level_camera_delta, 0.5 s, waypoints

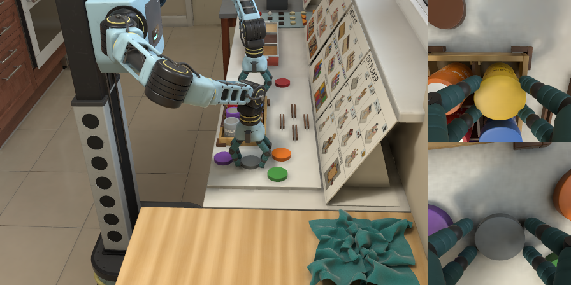R 60 886 1282, -1 100 0, 98 1 -18, 55, tips 18 -36 131, 19 35 131, -19 35 131, -19 -35 131. L 97 831 1622, 1 100 0, 99 -1 -10, 38, tips 19 28 130, 19 -27 130, -19 -27 130, -19 27 130. Base. Camera 1673, -3 54 84, 100 5 0

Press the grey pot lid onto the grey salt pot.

R500501500499501499490t500505501i500495501m500495501r500505500 L500500500500500500486t500493499i500510498m500510498r500490498 B500500500
